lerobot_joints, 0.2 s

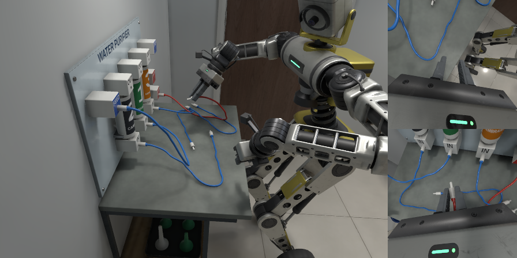R joints 72 29 -66 122 -135 94 62, 466 -40 169, 63 20 -76, 30 -95 0, 13. L joints 56 90 -63 126 -69 60 -51, 337 254 96, 11 -55 -83, -98 -20 0, 30. Torso joints 350. Base. Camera 556 849 616, -9 -83 -55, -100 10 1
{"right_j1.pos": 71.6, "right_j2.pos": 28.8, "right_j3.pos": -66.0, "right_j4.pos": 121.9, "right_j5.pos": -134.9, "right_j6.pos": 94.0, "right_j7.pos": 62.2, "right_grip.pos": 12, "left_j1.pos": 55.9, "left_j2.pos": 89.8, "left_j3.pos": -63.5, "left_j4.pos": 125.5, "left_j5.pos": -68.7, "left_j6.pos": 60.1, "left_j7.pos": -51.1, "left_grip.pos": 27, "t1.pos": 350.5, "forward.pos": 0.0, "left.pos": 0.0, "turn_left.pos": 0.0}

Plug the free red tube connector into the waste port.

{"right_j1.pos": 73.1, "right_j2.pos": 33.4, "right_j3.pos": -64.8, "right_j4.pos": 121.3, "right_j5.pos": -134.8, "right_j6.pos": 96.4, "right_j7.pos": 66.1, "right_grip.pos": 0, "left_j1.pos": 55.8, "left_j2.pos": 89.8, "left_j3.pos": -63.5, "left_j4.pos": 125.5, "left_j5.pos": -68.7, "left_j6.pos": 60.0, "left_j7.pos": -51.1, "left_grip.pos": 27, "t1.pos": 350.8, "forward.pos": 0.0, "left.pos": 0.0, "turn_left.pos": 0.0}
